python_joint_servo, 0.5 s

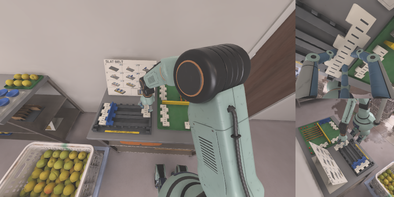R joints -27 31 101 -5 40 121, 437 231 882, 1 1 -100, -2 -100 -1, 36, tips 0 -30 147, 21 12 145, -21 12 145. Torso joints 258. Base. Head 2 53. Camera 48 213 1498, 61 2 -79, 4 -100 0
arm.servo_j([-0.465, 0.538, 1.754, -0.096, 0.705, 2.120])
arm.gripper.move(0.036)
arm.move_thumb(0.000, -0.030, 0.147)
arm.move_index(0.021, 0.012, 0.145)
arm.move_middle(-0.021, 0.012, 0.145)
torso.move(0.258)
base.move(0.000, 0.000, 0.000)
head.move(0.040, 0.919)

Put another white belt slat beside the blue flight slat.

arm.servo_j([-0.709, 0.634, 1.599, -0.118, 0.772, 2.371])
arm.gripper.move(0.022)
arm.move_thumb(0.000, -0.011, 0.140)
arm.move_index(0.013, -0.002, 0.139)
arm.move_middle(-0.014, -0.002, 0.140)
